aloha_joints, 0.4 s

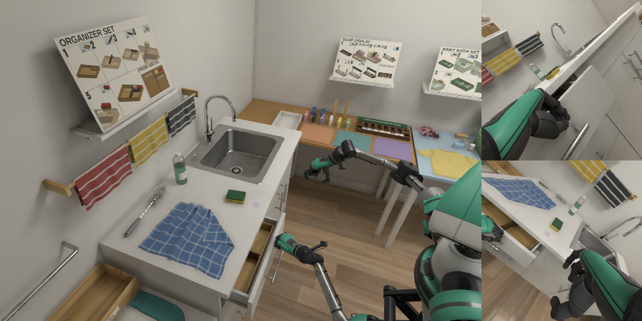R joints 80 66 -48 102 -107 82 -156, 555 -319 298, 0 1 -100, 99 11 0, 39, tips 15 9 116, 15 84 117, 6 43 74, -10 40 66, -22 39 59. L joints 55 20 -63 86 9 -38 44, 632 -64 82, 43 -23 -87, -76 43 -49, 0, tips 15 -41 124, 24 -50 125, 6 -49 124, -10 -41 60, -21 -40 54. Torso joints 227. Base. Camera 486 764 1164, 31 -74 -59, -92 -40 1
[0.969, 0.343, -1.100, 1.502, 0.159, -0.665, 0.774, 0.00, 0.015, -0.041, 0.124, 0.024, -0.050, 0.125, 0.006, -0.049, 0.124, -0.010, -0.041, 0.060, -0.021, -0.040, 0.054, 1.393, 1.159, -0.837, 1.780, -1.876, 1.425, -2.730, 0.41, 0.015, 0.009, 0.116, 0.015, 0.084, 0.117, 0.006, 0.043, 0.074, -0.010, 0.040, 0.066, -0.022, 0.039, 0.059, 0.227, 0.000, 0.000, 0.000]

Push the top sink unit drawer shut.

[1.007, 0.311, -1.101, 1.404, 0.188, -0.618, 0.760, 0.00, 0.016, -0.045, 0.123, 0.023, -0.048, 0.124, 0.006, -0.050, 0.124, -0.010, -0.041, 0.060, -0.021, -0.040, 0.055, 1.394, 1.156, -0.838, 1.777, -1.877, 1.427, -2.730, 0.42, 0.016, 0.009, 0.116, 0.016, 0.083, 0.116, 0.006, 0.044, 0.073, -0.010, 0.040, 0.065, -0.022, 0.039, 0.059, 0.226, 0.000, 0.000, 0.000]
